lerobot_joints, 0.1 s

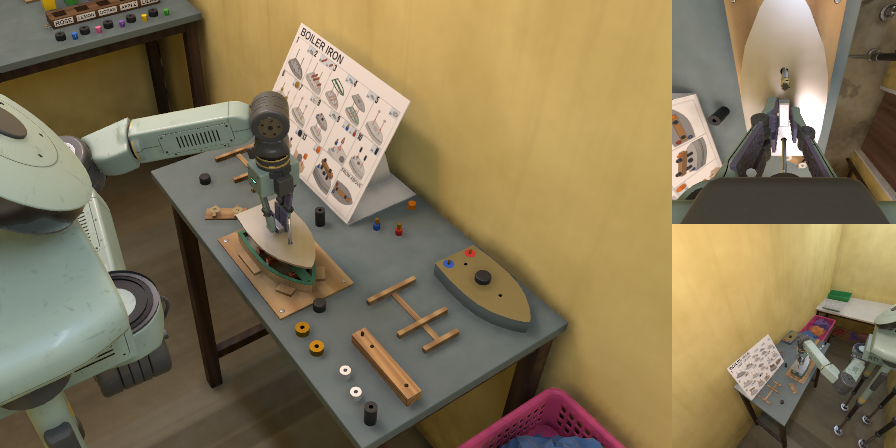R joints -87 105 73 112 70 100 -119, 603 204 100, 0 1 -100, -100 0 0, 14. Torso joints 604. Base. Camera 122 -726 1023, 41 62 -67, 83 -55 0
{"j1.pos": -87.0, "j2.pos": 104.7, "j3.pos": 72.9, "j4.pos": 112.1, "j5.pos": 70.3, "j6.pos": 100.0, "j7.pos": -119.2, "grip.pos": 11, "t1.pos": 604.1, "forward.pos": 0.0, "left.pos": 0.0, "turn_left.pos": 0.0}

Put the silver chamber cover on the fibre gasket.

{"j1.pos": -87.3, "j2.pos": 103.0, "j3.pos": 75.4, "j4.pos": 114.0, "j5.pos": 72.7, "j6.pos": 97.9, "j7.pos": -119.6, "grip.pos": 7, "t1.pos": 604.3, "forward.pos": 0.0, "left.pos": 0.2, "turn_left.pos": 0.0}
